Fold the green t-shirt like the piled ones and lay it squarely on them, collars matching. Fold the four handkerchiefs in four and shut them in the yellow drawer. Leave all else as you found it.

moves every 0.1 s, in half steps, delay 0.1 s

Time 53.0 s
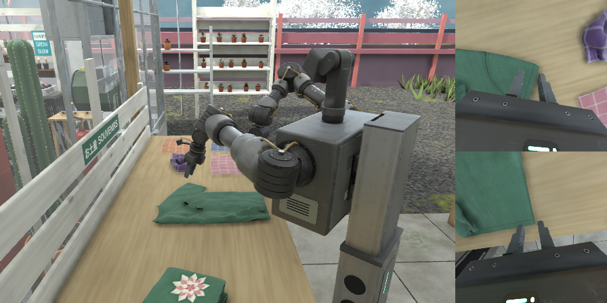C520 R533656574501600494497506600028e568549612 L455656591469594513545503589029e488576523

L502504505
hold
R499500498
hold
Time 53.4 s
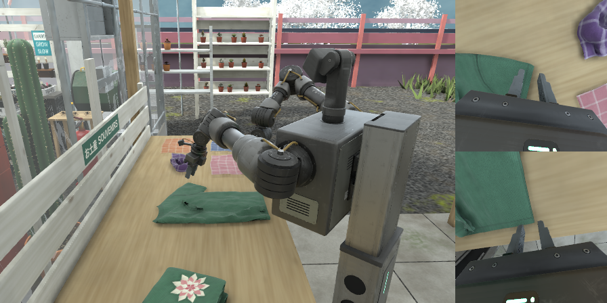C520 R534657574500600494497506600028e569550613 L455657592469594514548503588029e489576524

hold
hold
R498498501 L497500497
hold
hold
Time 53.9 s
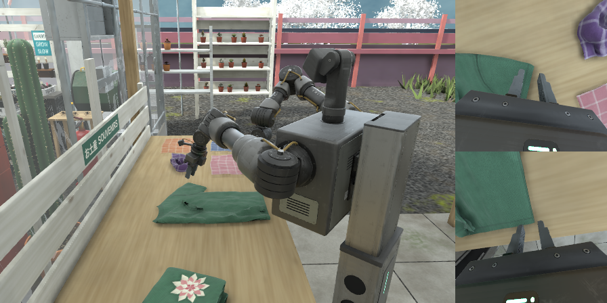C520 R534656574500600494497506600028e568550613 L455657592469594514548503588029e488576524

hold
R502506499 L498504501
R502514499 L496510500
R502522499 L494518501
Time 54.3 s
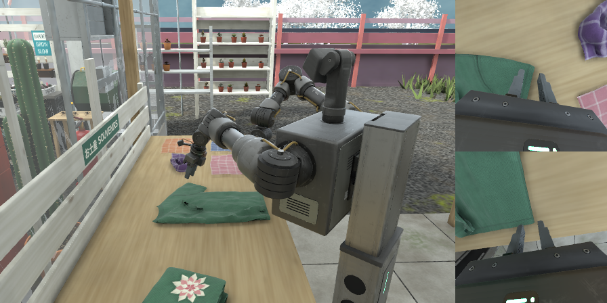C520 R534658574500600494497506600028e568551613 L454658592469594514548503588029e489577524

R502526499 L493524503
R502530499 L493528503
R502528499502502499500 L493526503
R502522499 L495520504e511516506
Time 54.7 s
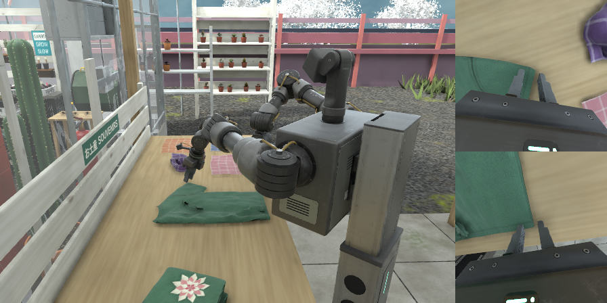C520 R534664574501600495497505600028e566556614 L453663593469594514548503588029e491583525

R499516498e498522505 L496514502500498500500e508498503
R499508498 L497506499e500490500
R502504499 L499502498
hold
